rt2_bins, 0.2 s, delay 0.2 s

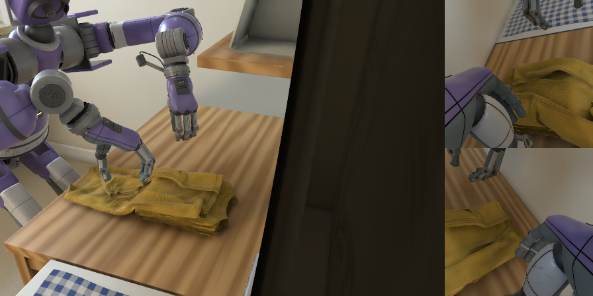R 512 -208 163, 0 0 -100, 80 60 0, 56, tips 15 11 125, 21 82 125, 4 83 125, -12 83 122. L 516 12 163, -11 10 -99, -72 68 15, 25, tips 15 -27 124, 21 -67 125, 5 -67 125, -13 -67 121. Base. Camera 942 -726 592, -33 81 -49, 92 39 3

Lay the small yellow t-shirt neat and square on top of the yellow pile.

0 128 128 128 128 128 128 104 128 128 128 128 128 128 128 128 128 128 128 128 121 137 131 126 125 148 189 128 128 128 128 128 128 128 128 128 128 128 128 128 128 128
